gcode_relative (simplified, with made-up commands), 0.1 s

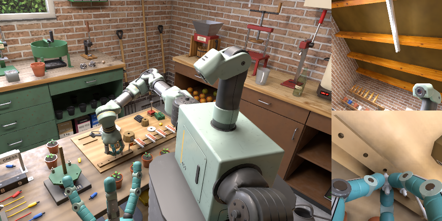R 283 -490 56, -13 -11 -99, -74 -65 17, 6, tips 0 -11 145, 9 5 145, -10 6 145. L 340 115 475, 5 -56 82, -6 82 57, 142, tips 0 82 147, 71 -41 147, -71 -41 147. Base. Camera 340 469 813, -27 -84 -48, -96 28 5

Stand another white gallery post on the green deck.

T1 G91 G1 X8.2 Y11.4 Z8.9 A0.6 B-0.1 C7.3 S0.0
T2 G91 G1 X-0.4 Y-0.1 Z0.1
